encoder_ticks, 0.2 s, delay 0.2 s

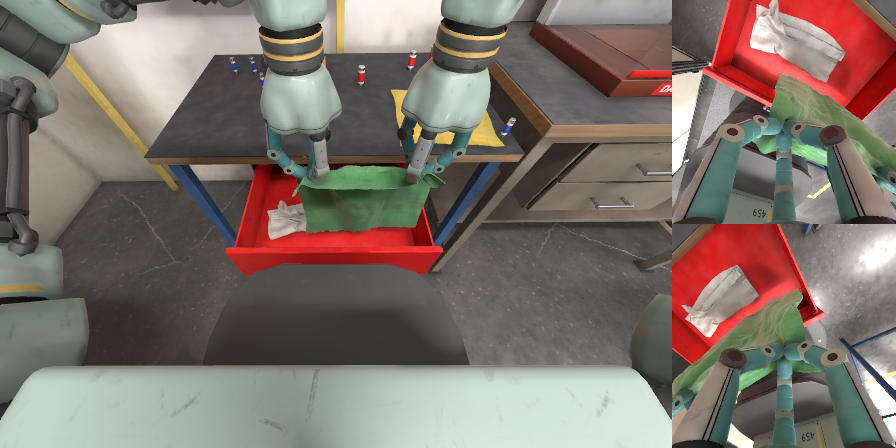R joints 127 34 -99 119 -91 105 18, 377 -135 934, 0 0 -100, -87 -50 0, 3, tips 0 -9 144, 7 5 143, -8 6 143. L joints 113 21 -81 113 -105 119 25, 377 33 933, 0 0 -100, 87 -50 0, 0, tips 0 7 144, 10 -6 144, -5 -3 143. Torso joints 161. Base. Head 0 55. Camera 105 -9 1186, 56 1 -83, 0 -100 -1
3493,2438,922,3403,1010,3243,2257,3,0,-9,144,7,5,143,-8,6,143,3329,2283,1128,3333,856,3401,2335,0,0,7,144,10,-6,144,-5,-3,143,161,0,0,2048,2047,2674

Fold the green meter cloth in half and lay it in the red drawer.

3494,2438,922,3403,1010,3243,2257,0,0,2,139,-4,-2,135,2,-1,136,3330,2283,1128,3333,856,3401,2335,0,0,-4,138,-3,1,136,7,4,135,162,0,0,2048,2047,2674
